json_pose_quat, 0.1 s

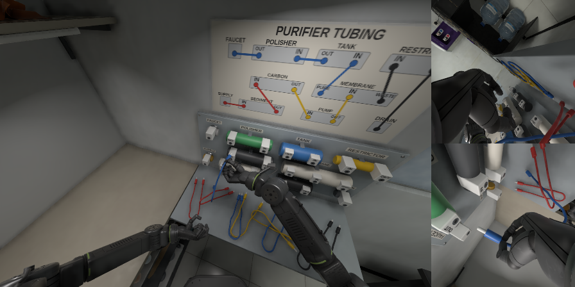R 493 -35 317, 61 68 41, 20 37 -91, 0, tips 14 38 91, 15 52 92, 5 38 53, -8 35 48, -18 35 43. L 354 47 84, 74 -68 2, 65 72 24, 15, tips 14 -20 91, 14 -58 91, 5 -37 62, -9 -33 56, -18 -33 50. Base. Head 0 44. Camera 135 0 746, 72 0 -69, 0 -100 0
{"right": {"position": [0.493, -0.035, 0.317], "rotation": [0.797, -0.498, 0.217, -0.262], "gripper": 0.000, "thumb": [0.014, 0.038, 0.091], "index": [0.015, 0.052, 0.092], "middle": [0.005, 0.038, 0.053], "ring": [-0.008, 0.035, 0.048], "little": [-0.018, 0.035, 0.043]}, "left": {"position": [0.354, 0.047, 0.084], "rotation": [0.693, 0.331, 0.615, -0.177], "gripper": 0.015, "thumb": [0.014, -0.020, 0.091], "index": [0.014, -0.058, 0.091], "middle": [0.005, -0.037, 0.062], "ring": [-0.009, -0.033, 0.056], "little": [-0.018, -0.033, 0.050]}, "base": [0.000, 0.000, 0.000], "head": [-0.001, 0.759]}

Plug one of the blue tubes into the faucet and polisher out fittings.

{"right": {"position": [0.480, -0.042, 0.343], "rotation": [0.818, -0.448, 0.260, -0.251], "thumb": [0.021, 0.064, 0.064], "index": [0.022, 0.023, 0.068], "ring": [-0.009, 0.035, 0.047]}, "left": {"position": [0.349, 0.031, 0.079], "rotation": [0.683, 0.277, 0.648, -0.190], "middle": [0.006, -0.037, 0.062], "little": [-0.018, -0.033, 0.051]}, "head": [-0.003, 0.760]}
